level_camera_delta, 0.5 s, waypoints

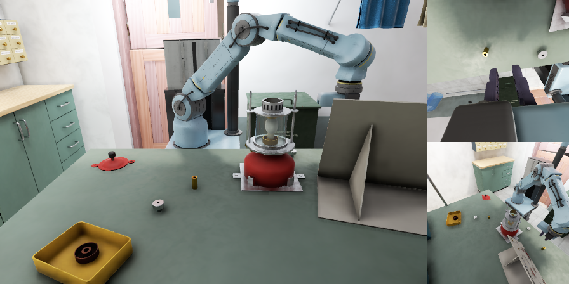R 372 267 764, 0 100 0, -100 0 6, 23. Base. Camera 405, -1 39 92, 100 3 0

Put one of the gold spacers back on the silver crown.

R551571507499501499500 B500500500
